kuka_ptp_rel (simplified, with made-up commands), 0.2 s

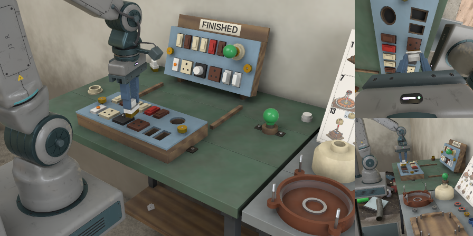R joints -7 -13 -11 137 -2 56 73, 320 -22 116, 0 1 -100, -97 -26 0, 31. Torso joints 398. Camera -324 -735 565, 67 58 -47, 64 -77 -4

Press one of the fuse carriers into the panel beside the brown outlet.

PTP_REL {A1 3.93, A2 1.98, A3 -3.77, A4 -0.24, A5 -0.27, A6 -1.93, A7 1.17}
GRIP(18.7)
